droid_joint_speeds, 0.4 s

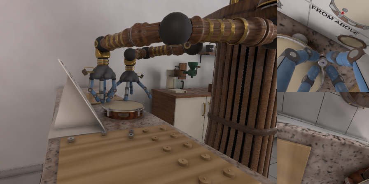R joints 77 87 -100 132 81 -83 -7, 497 -342 910, 2 3 -100, 46 89 4, 195, tips 0 -137 159, 138 0 162, 0 138 162, -138 0 162. L joints -3 87 -92 69 88 -87 -125, 696 -204 940, 0 0 -100, 96 -28 0, 28, tips 0 24 179, 24 0 179, 0 -24 179, -24 0 179. Torso joints 293. Base. Camera 864 655 1121, -39 -91 -16, -92 39 3

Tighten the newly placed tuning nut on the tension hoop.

[0.00, 0.00, -0.01, 0.00, -0.01, 0.00, 0.00, 0.00, 0.000, 0.000, 0.000, 0.000, 0.000, 0.000, 0.000, 0.000, 0.000, 0.000, 0.000, 0.000, 0.00, -0.01, 0.02, 0.01, -0.02, -0.01, 1.81, 0.86, 0.000, 0.000, 0.000, 0.000, 0.000, 0.000, 0.000, 0.000, 0.000, 0.000, 0.000, 0.000, 0.003, 0.000, 0.000, 0.000]
